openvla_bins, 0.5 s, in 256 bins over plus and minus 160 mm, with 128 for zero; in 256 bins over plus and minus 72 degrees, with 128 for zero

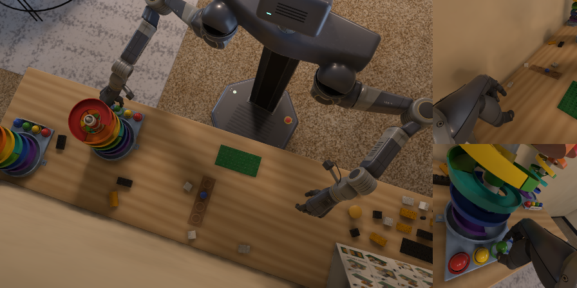R -444 -160 1538, 7 33 94, -86 49 -11, 15, tips 15 25 124, 15 65 125, 7 45 63, -10 43 56, -22 41 51. L 309 201 1237, -24 9 97, 68 -69 23, 23, tips 15 -21 124, 15 -73 125, 6 -43 74, -10 -40 66, -22 -39 59. Base. Camera 2250, 0 -21 -98

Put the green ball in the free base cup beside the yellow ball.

128 132 146 128 128 128 2 127 128 128 128 128 128 128 128 128 128 128 128 128 128 128 128 128 128 128 128 128 60 128 128 128 128 128 128 128 128 128 128 128 128 128 128 128 128 128 128
